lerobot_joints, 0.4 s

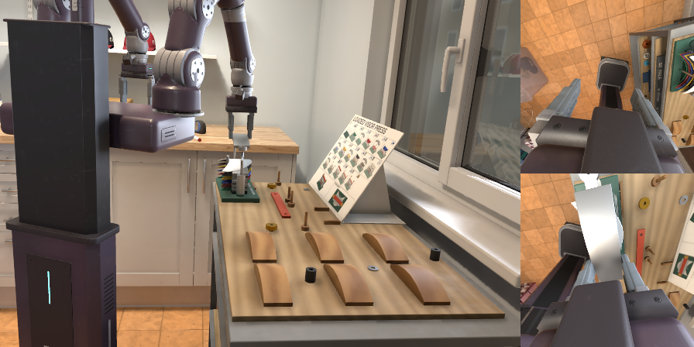R joints 9 17 27 109 -2 27 -33, 394 -242 210, 0 -2 -100, 45 -89 1, 50. L joints -10 8 22 109 0 42 10, 393 131 289, 0 0 -100, 0 -100 0, 94. Torso joints 851. Base. Camera -1035 -738 455, 93 27 -24, 30 -95 6
{"right_j1.pos": 8.5, "right_j2.pos": 16.7, "right_j3.pos": 26.6, "right_j4.pos": 109.1, "right_j5.pos": -1.9, "right_j6.pos": 27.3, "right_j7.pos": -33.4, "right_grip.pos": 53, "left_j1.pos": -10.0, "left_j2.pos": 7.8, "left_j3.pos": 21.9, "left_j4.pos": 108.5, "left_j5.pos": -0.1, "left_j6.pos": 41.8, "left_j7.pos": 10.0, "left_grip.pos": 100, "t1.pos": 851.1, "forward.pos": 0.0, "left.pos": 0.0, "turn_left.pos": 0.0}

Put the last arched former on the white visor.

{"right_j1.pos": 8.2, "right_j2.pos": 17.9, "right_j3.pos": 27.6, "right_j4.pos": 108.9, "right_j5.pos": -1.5, "right_j6.pos": 25.2, "right_j7.pos": -33.4, "right_grip.pos": 42, "left_j1.pos": -9.9, "left_j2.pos": 7.8, "left_j3.pos": 21.9, "left_j4.pos": 108.6, "left_j5.pos": 0.0, "left_j6.pos": 41.8, "left_j7.pos": 9.9, "left_grip.pos": 100, "t1.pos": 851.1, "forward.pos": 0.0, "left.pos": 0.0, "turn_left.pos": 0.0}
